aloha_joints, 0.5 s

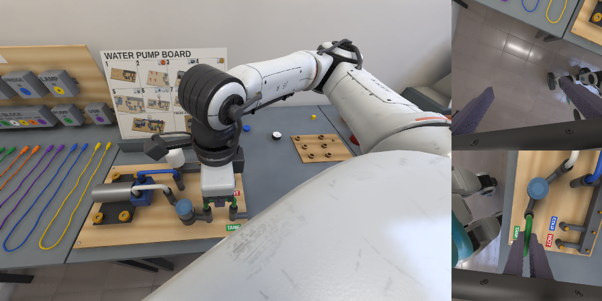R joints 89 39 -79 137 -82 97 38, 278 -123 150, -2 1 -100, 87 -50 -2, 10. L joints 141 85 -112 112 -74 114 -150, 330 430 270, 0 0 -100, 0 -100 0, 128. Torso joints 394. Base. Head -34 49. Camera 134 -44 510, 54 -37 -76, -56 -83 0
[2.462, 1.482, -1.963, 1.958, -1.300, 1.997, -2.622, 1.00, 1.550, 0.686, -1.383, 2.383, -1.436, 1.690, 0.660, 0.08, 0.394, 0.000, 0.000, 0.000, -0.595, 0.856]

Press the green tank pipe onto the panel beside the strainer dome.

[2.461, 1.481, -1.964, 1.957, -1.300, 1.996, -2.622, 1.00, 1.495, 0.678, -1.450, 2.412, -1.563, 1.665, 0.684, 0.00, 0.394, 0.000, 0.000, 0.000, -0.594, 0.856]
